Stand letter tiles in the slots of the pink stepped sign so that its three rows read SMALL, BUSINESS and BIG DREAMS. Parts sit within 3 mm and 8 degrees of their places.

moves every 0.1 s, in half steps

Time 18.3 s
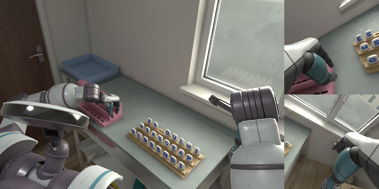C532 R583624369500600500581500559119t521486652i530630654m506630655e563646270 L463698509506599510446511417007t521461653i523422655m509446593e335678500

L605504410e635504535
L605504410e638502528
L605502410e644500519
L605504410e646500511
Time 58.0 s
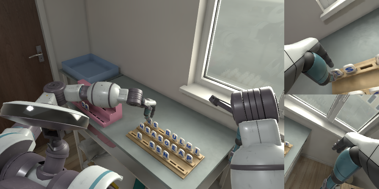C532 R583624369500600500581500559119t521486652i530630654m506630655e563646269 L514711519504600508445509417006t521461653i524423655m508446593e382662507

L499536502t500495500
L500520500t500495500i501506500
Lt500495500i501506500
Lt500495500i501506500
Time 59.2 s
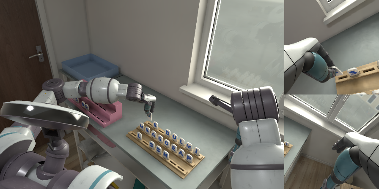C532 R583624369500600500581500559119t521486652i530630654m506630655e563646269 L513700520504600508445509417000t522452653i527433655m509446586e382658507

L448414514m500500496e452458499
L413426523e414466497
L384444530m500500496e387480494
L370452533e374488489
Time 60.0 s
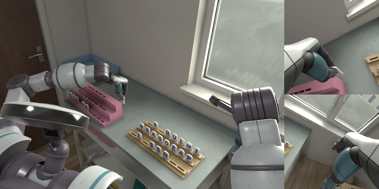C532 R583624369500600500581500559119t521486652i530630654m506630655e563647270 L468678532505600508445509417000t522452653i527433655m509445579e340650501

Re500498500 L364494537e376514455
L365520535e380524450
L369540535e382532444
L374550534e391530439
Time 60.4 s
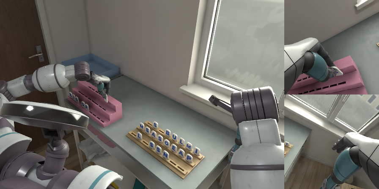C532 R583623369500600500581500559119t521486652i530630654m506630655e563646269 L441682539504600508445509417000t522452653i527433655m509445579e316654491

L377556531e397532435
L388558527e408528436
L402550525
L428538519t504483494m500499500
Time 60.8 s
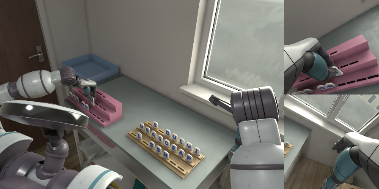C532 R582623369500600500581500559119t521486652i530630654m506630655e563646269 L418693544504600508445509417000t522452653i527433655m509445579e297659479

L453526512
L477512507
hold
L500500500
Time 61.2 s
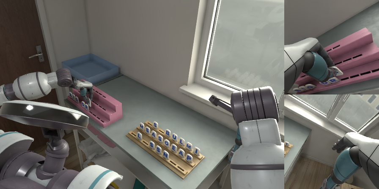C532 R583624369500600500581500559119t521486652i530630654m506630655e563646269 L414696546504600508445509417000t522452653i527433655m509444579e292661475

hold
L500504500500498500500
L500524500505490498500
L501548498510482498500
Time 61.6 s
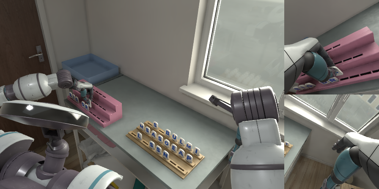C532 R583624369500600500581500559119t521486652i530630654m506630655e563646269 L414697546504600509447510415000t522452653i527433655m509444579e292662475

L501560498507484499500t505483494
L501556498504492500500
L500546500
L500536500t503487496i500515495
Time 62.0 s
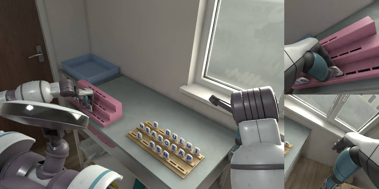C532 R583624369500600500581500559119t521486652i530630654m506630655e563646269 L414709546504599513454514412000t523452653i527433656m509444579e292665474

L500528500t501496499i500505499
L500524500t500501500i501500500e498500499
L500514500i501499500
hold
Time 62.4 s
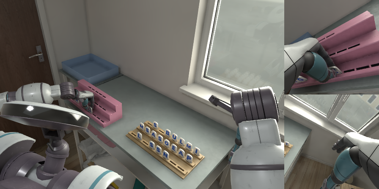C532 R583624369500600500581500559119t521486652i530630654m506630655e563646270 L414713546504599513454514412000t522454653i527431656m509444579e291666474

Lt501501500i500499500
L500502500t501503500i500497499
Lt500507500i498492499m500501504
L500498500i497493499m500500507
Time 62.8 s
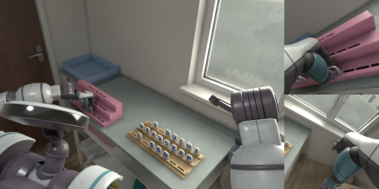C532 R583624369500600500581500559119t521486652i530630654m506630655e563646270 L414713546504599513454514412003t522459653i526426655m509445581e291666474

L500476500t499503500i497496500m500500507
L503452499i498499500m500500507
L517430492t500501500i499499500m500501506
L537424481m500501506
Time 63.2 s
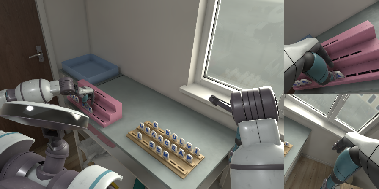C532 R582623369500600500581500559119t521486652i530630654m506630655e563646270 L416703545504599513454514412006t522461653i524423655m509445590e292664475

L571430463498502499500t500501500e548472540
L601442448e573470558
L619450438497504501500e589474567
L622456435e603476569
